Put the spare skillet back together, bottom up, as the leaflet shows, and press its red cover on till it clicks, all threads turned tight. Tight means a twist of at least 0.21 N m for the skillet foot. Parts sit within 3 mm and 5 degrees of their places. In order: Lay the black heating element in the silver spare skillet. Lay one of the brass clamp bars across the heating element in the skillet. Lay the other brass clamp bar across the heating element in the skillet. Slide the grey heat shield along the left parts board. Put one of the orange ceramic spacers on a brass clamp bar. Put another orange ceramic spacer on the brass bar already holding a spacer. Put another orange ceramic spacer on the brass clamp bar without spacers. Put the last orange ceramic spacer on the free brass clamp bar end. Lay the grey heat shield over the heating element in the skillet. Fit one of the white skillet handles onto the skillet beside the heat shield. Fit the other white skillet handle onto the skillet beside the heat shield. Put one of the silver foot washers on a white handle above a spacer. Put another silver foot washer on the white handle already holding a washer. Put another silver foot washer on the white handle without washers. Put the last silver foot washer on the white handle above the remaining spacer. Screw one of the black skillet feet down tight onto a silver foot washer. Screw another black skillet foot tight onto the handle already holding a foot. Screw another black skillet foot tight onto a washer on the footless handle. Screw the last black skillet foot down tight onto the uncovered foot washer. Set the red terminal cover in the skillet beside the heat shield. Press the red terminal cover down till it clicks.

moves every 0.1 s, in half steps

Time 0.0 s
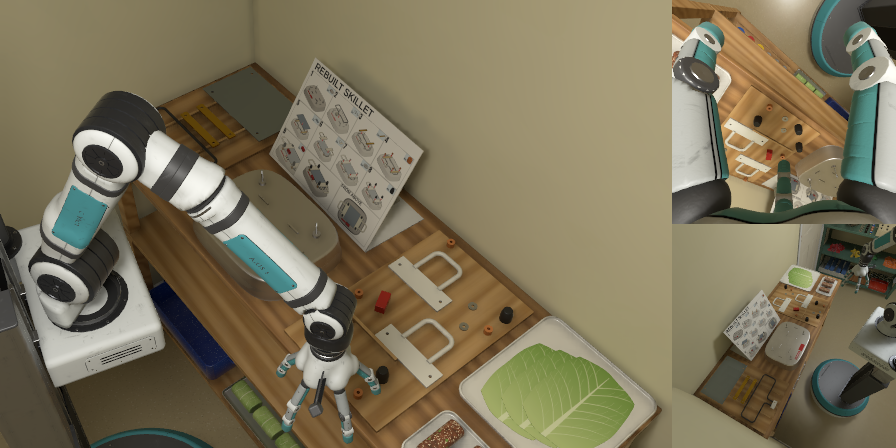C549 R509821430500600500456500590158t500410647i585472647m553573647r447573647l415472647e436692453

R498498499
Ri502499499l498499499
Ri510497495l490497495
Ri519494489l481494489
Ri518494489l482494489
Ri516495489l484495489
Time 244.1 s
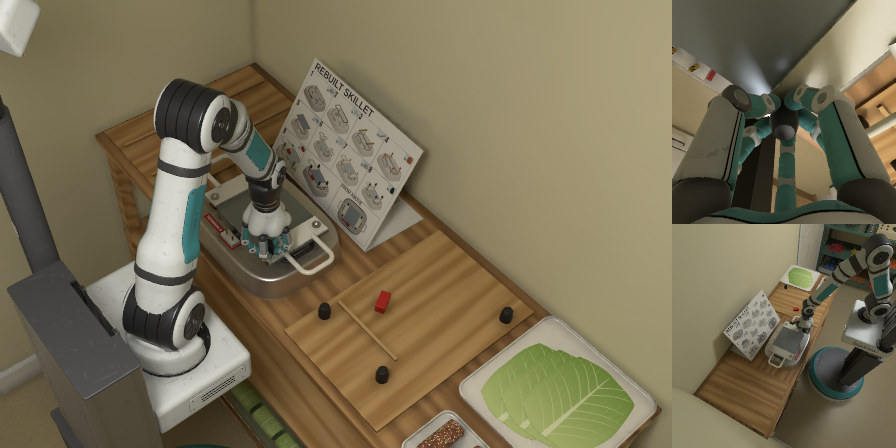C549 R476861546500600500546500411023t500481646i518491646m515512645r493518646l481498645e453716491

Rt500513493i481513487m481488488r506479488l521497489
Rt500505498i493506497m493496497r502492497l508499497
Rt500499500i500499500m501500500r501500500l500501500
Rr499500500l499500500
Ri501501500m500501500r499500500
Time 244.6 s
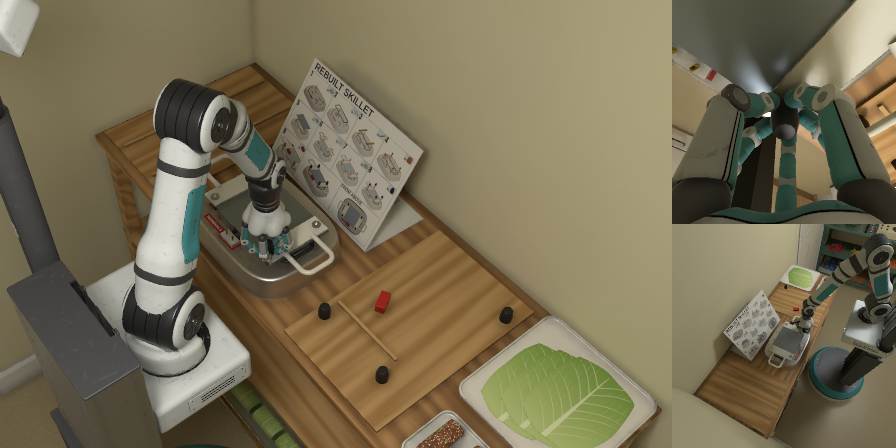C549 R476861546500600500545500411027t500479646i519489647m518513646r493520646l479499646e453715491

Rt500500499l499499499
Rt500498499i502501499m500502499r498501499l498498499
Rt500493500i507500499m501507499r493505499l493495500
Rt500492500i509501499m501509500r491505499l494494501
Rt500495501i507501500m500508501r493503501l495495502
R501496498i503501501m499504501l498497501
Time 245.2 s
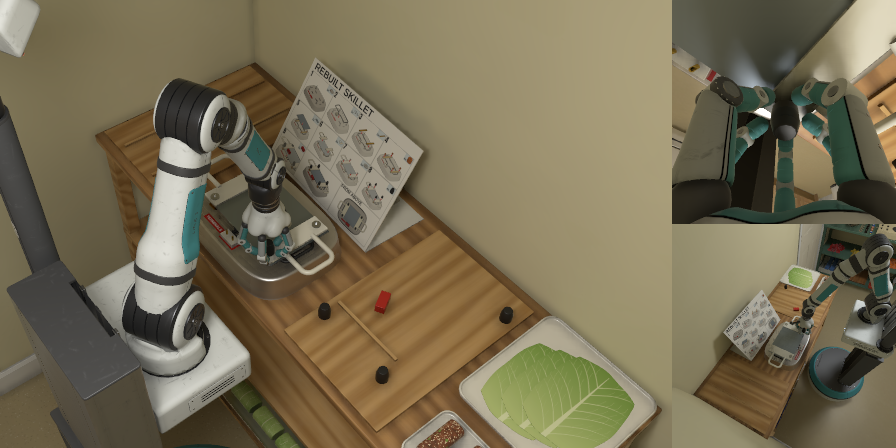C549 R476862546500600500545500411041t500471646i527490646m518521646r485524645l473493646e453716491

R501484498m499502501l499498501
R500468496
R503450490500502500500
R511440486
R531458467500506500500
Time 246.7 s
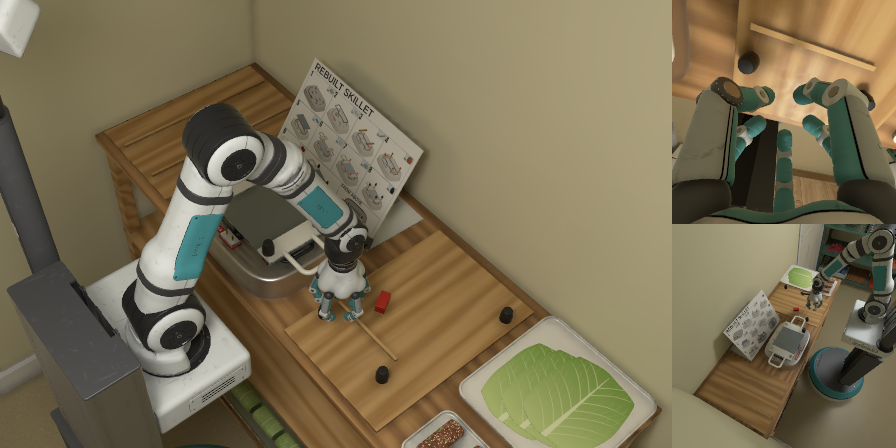C549 R517859505499600501505501400042t500471646i528491647m517523647r483524647l472492647e469713472

R583534417498526499500
R577534423498522499500
R569534432499516497500
R552534448499512497500
R536532463498508499500
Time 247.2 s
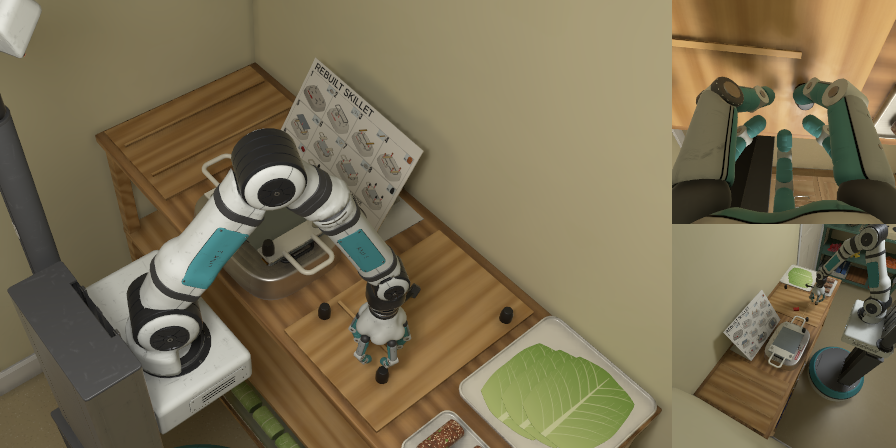C549 R538869483499600501483501401042t500471646i528491647m517523647r483524647l472492647e485721467

R519520481
hold
hold
hold
hold
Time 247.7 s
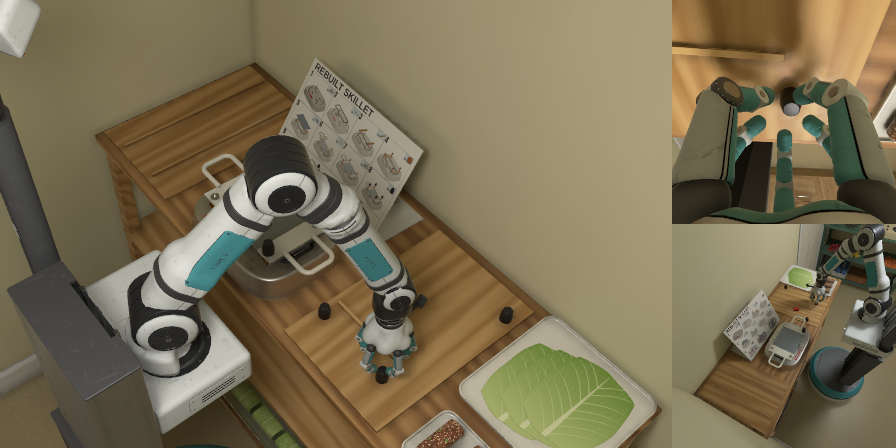C549 R541872481500600500482500402042t500471646i528491647m517523647r483524647l472492647e488723467

hold
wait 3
R500518488
R499536478501500498500
R500538484
R500532493
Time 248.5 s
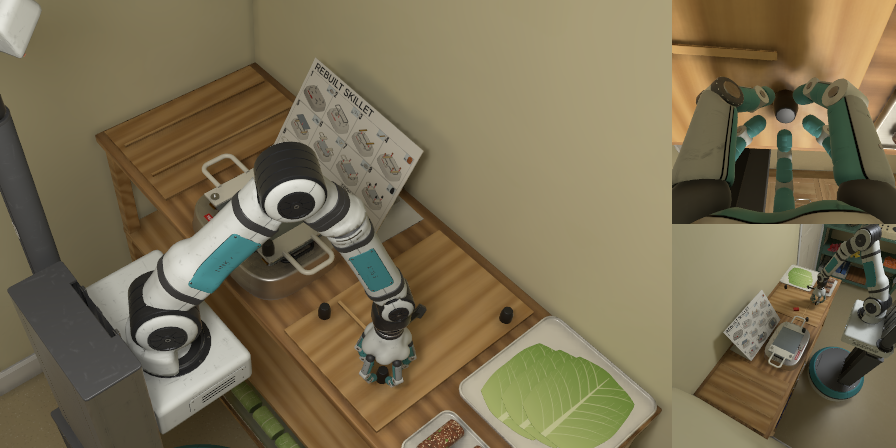C549 R541878478500600500482500402042t500471646i528491647m517523647r483524647l472492647e493726467

R499524497
R498518499
hold
hold
R498498499
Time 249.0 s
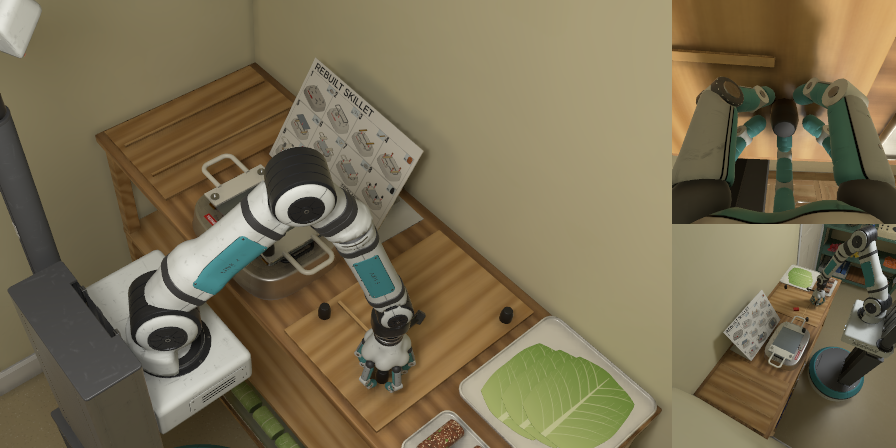C549 R541882478500600500482500402042t500471646i528491647m517523647r483524647l472492647e496729467

Rt500503500i497501500m498497500r501497500l503501500
Rt500505500i495502500m497496500r502496500l505501500
Rm497496500r502496500
Rt500505500i495502500m497496500r503496500l505501500
Rt500505500i495502500m497496500r503496500l505501500
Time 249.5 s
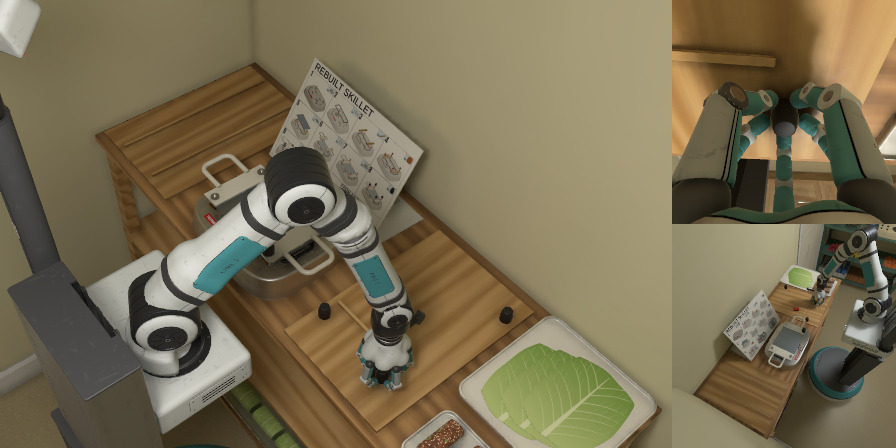C549 R541883478500600500482500402031t500477646i522493647m514519647r486519647l478493647e496729467

Ri495502500m497496500r503496500l505502500
Rt500505500i495502500m497496500r503496500l505502500
Rt500503499i496501498m497497498r502497498l504501498
Rt500508495i488504493m492489493r508490493l512504493
Rt500514491i480506487m487483487r512483487l520506487
Rt500516491i478507486m486481486r514481486l522507486
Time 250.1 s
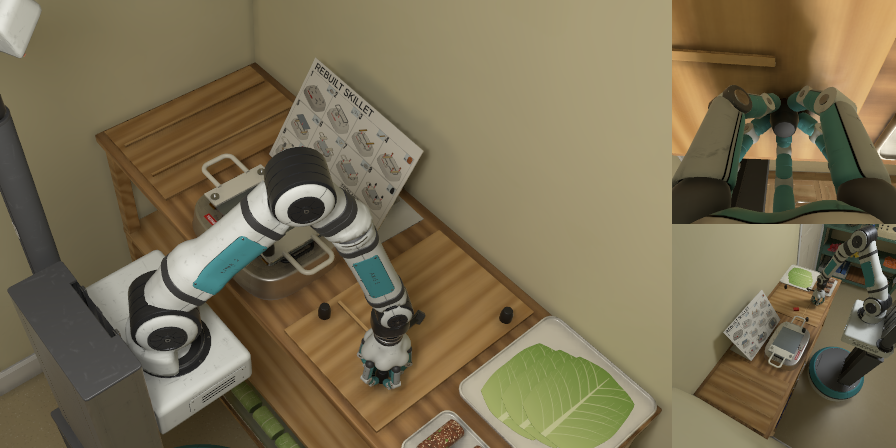C549 R541883478500600500482500402025t500481646i519494646m512517647r488517646l481494646e496729467

Rt500515492r513482487
Rt500514492
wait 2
R498490499
R498482499500498500500
R497472501500490500500
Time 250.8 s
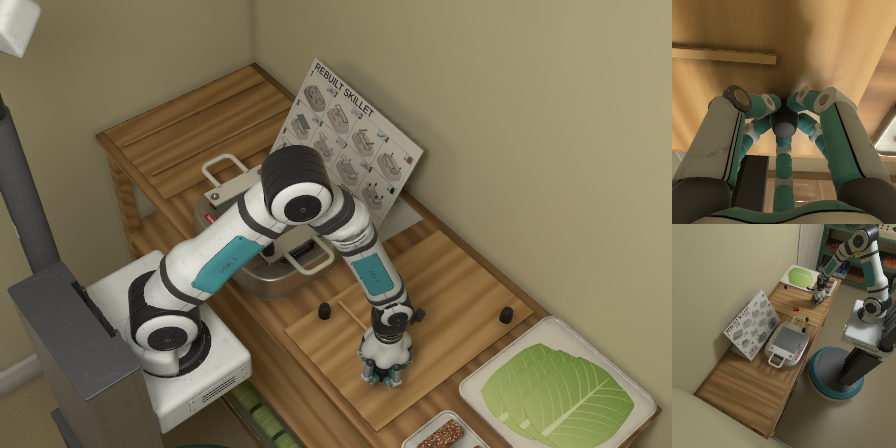C549 R541880478500600500484500401024t500481646i518494646m512516646r488516646l481494646e495728467

R494464506500478500500
R488452521500454500500
R480448537500432500500
R473452549500414500500
R470458554500402500500
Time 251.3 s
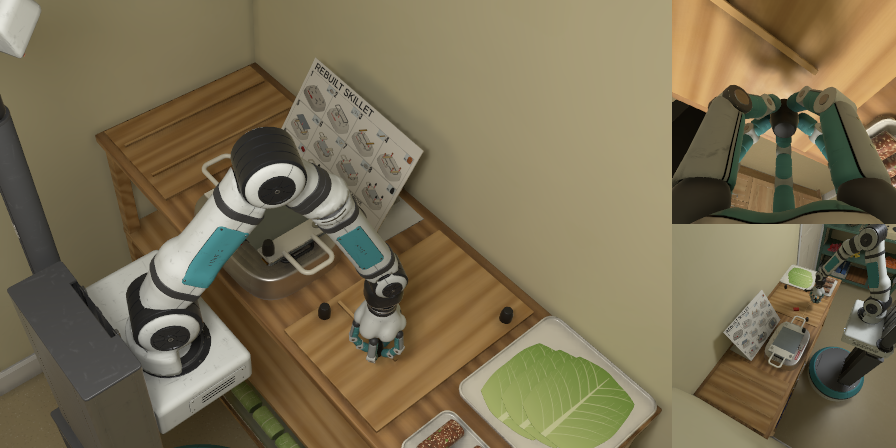C549 R536868488501600500543500410024t500481646i518494646m512516646r488516646l481494646e484720469

R472466555500398500500
R473472553500398500500
R473476549499398502500
R474478547500398500500
R475480546502398501500
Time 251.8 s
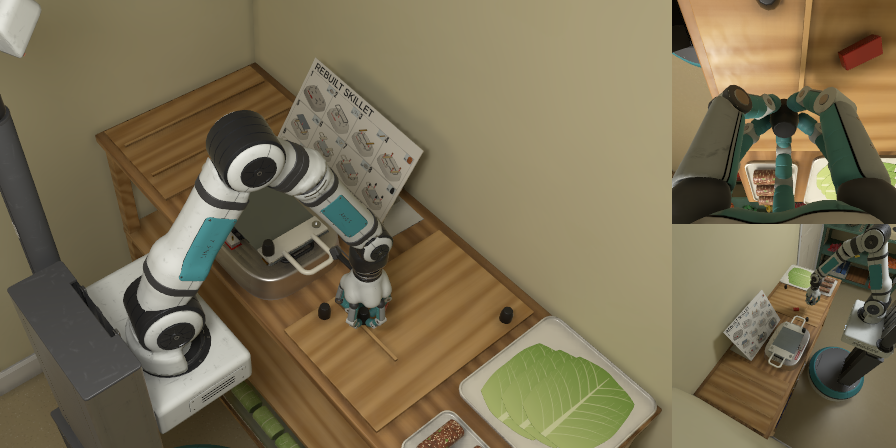C549 R529861502501600500599499486024t500481646i518494646m512516646r488516646l481494646e475716473

R476482544502396501500
R478482545500396500500
R476484544500398500500
R474486543500398500500
R477486542500398500500
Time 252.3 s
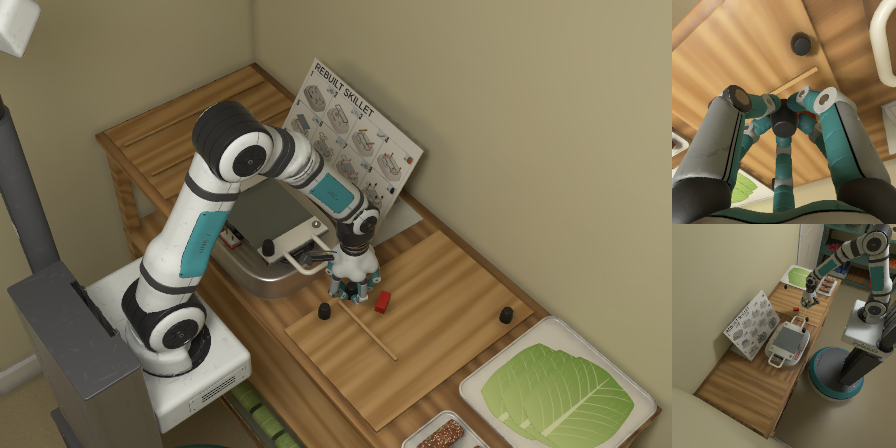C549 R522857516501600500566500575024t500481646i518494646m512516646r488516646l481494646e470715477

R477486542500398500500i480508487l520508487
R477486542502396501500
R477486542502396501500
R476488544500398500500
R476488544500398500500
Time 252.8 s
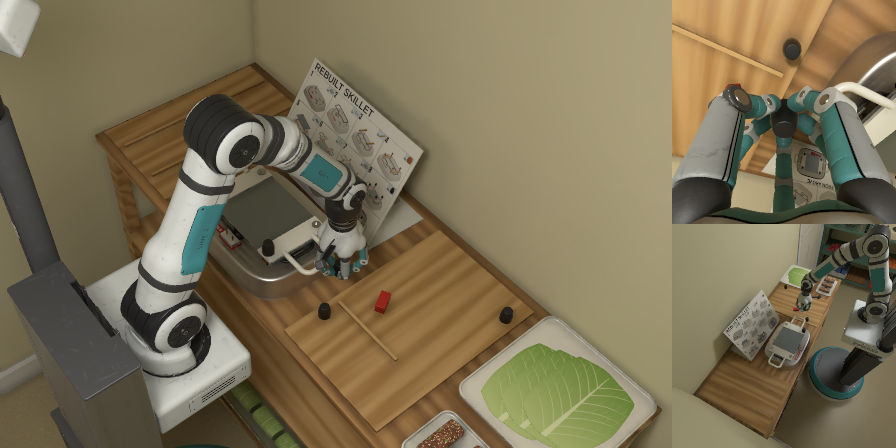C549 R517854527500600500482500598024t500481646i518494646m512516646r488516646l481494646e467715481

R476488544500398500500
R475490546500398500500
R474490547500396500500
R474490552502396501500
R473492553502398501500
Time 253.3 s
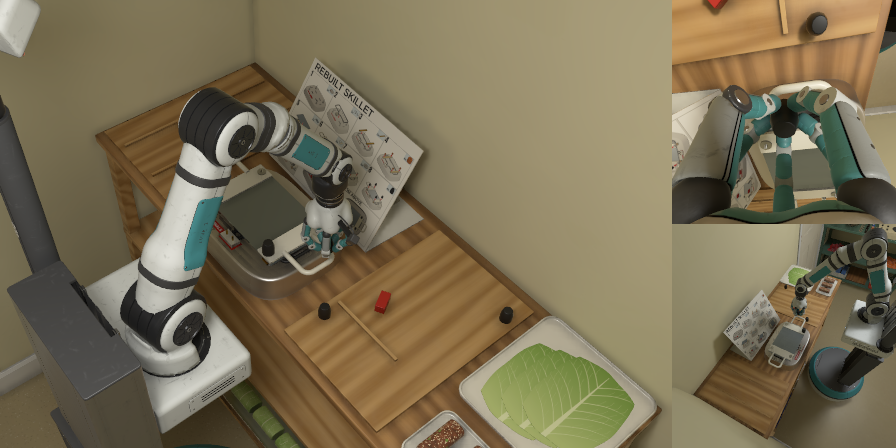C549 R509851543500600500404500529024t500481646i518494646m512516646r488516646l481494646e464716486

R472492555500398500500
R468492558500398500500
R467494562502406501500
R467498562502416501500m486482486r514483487
R473506553503432499500
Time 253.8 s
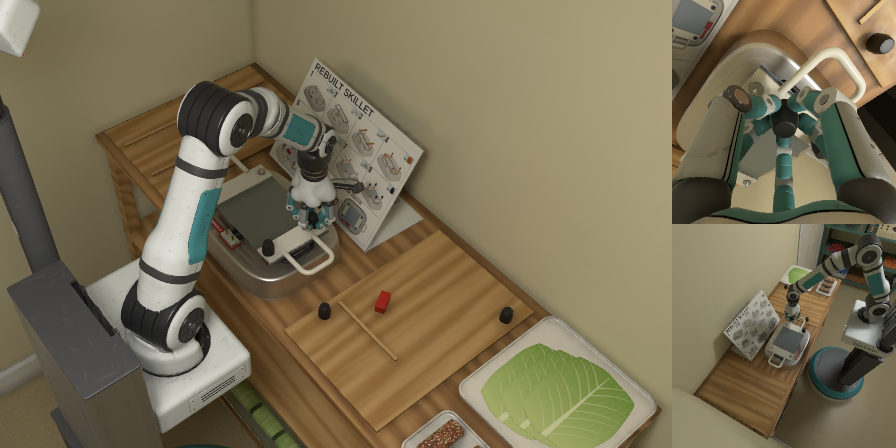C549 R500850560500600500417500444024t500481646i518494646m512516646r488517646l481494646e462719494

R478512540503450499500
R489508519500474500500
R498500503
hold
hold
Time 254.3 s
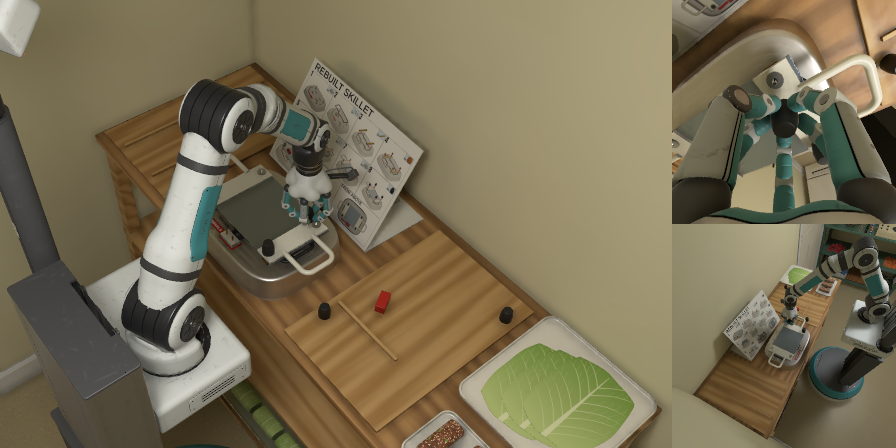C549 R498852565500600500427500431024t500481646i518494646m512516646r488517646l481494646e462721498

hold
hold
R500498496
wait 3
R508504502
R517512510
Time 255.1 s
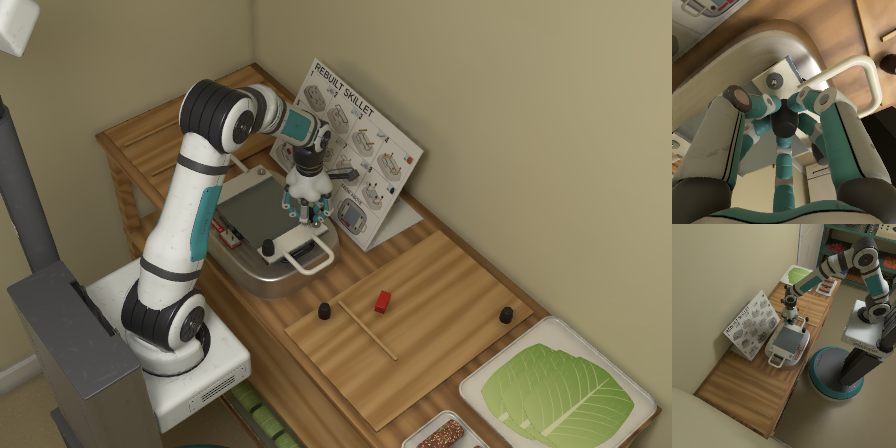C549 R499853565500600500427500431024t500481646i518494646m512516646r488517646l481494646e462722498

R521516512
R519514511
R512512507
R504510500
R501508498
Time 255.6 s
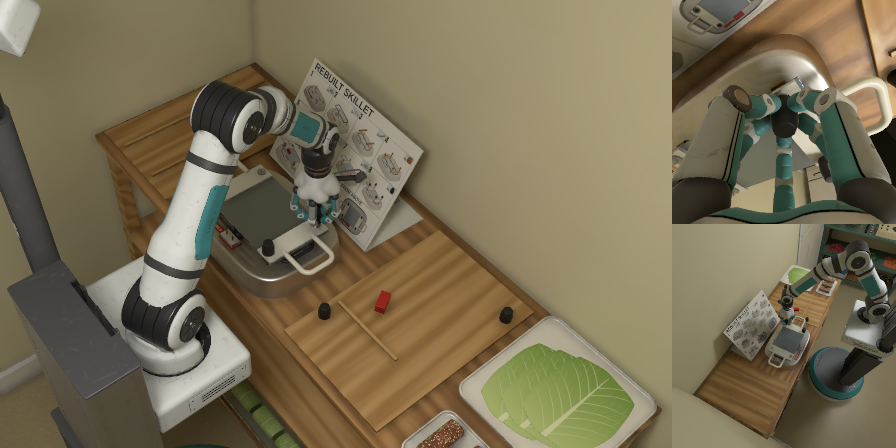C549 R503857568500600500427500431024t500481646i518494646m512516646r488517646l481494646e466725502

R501508498
R501508498
R499506497500506500500
R499504497500542500500
R500500496500582500500
